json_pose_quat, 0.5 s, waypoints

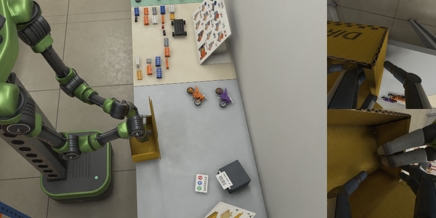R 540 -76 864, 14 67 -73, -8 74 67, 73, tips 0 -42 145, 12 50 146, -12 47 147. L 508 -31 836, 40 -13 -91, -5 98 -17, 8, tips 0 13 145, 12 -13 146, -12 -12 146. Base. Camera 611 -850 2419, 2 49 -87, 100 -8 -3
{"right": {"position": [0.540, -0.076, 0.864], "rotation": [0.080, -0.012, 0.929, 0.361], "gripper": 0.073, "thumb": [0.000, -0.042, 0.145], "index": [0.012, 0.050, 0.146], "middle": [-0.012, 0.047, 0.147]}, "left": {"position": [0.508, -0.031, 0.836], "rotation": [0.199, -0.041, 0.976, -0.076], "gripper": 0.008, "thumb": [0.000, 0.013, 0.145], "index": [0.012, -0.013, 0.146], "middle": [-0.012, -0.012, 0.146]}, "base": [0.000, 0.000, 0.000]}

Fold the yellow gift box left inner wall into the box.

{"right": {"position": [0.538, -0.077, 0.857], "rotation": [0.078, -0.009, 0.934, 0.350], "gripper": 0.054, "index": [0.012, 0.015, 0.142], "middle": [-0.012, 0.026, 0.145]}, "left": {"position": [0.509, -0.031, 0.836], "rotation": [0.200, -0.041, 0.976, -0.077], "gripper": 0.007, "index": [0.012, -0.012, 0.146], "middle": [-0.012, -0.010, 0.146]}}
